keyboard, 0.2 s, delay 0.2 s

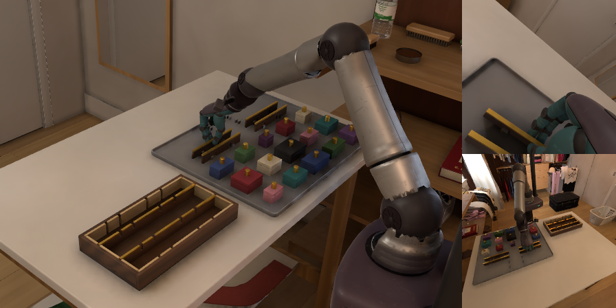R -1 847 1430, 0 100 0, -78 1 62, 2, tips 15 36 124, 24 53 125, 6 53 125, -10 41 65, -22 39 58. Base. Camera 880, 3 53 85, 100 -6 0

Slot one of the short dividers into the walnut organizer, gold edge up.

> a3 r36 s10 e1 x2 ring 0 0 -2 little 0 1 -1
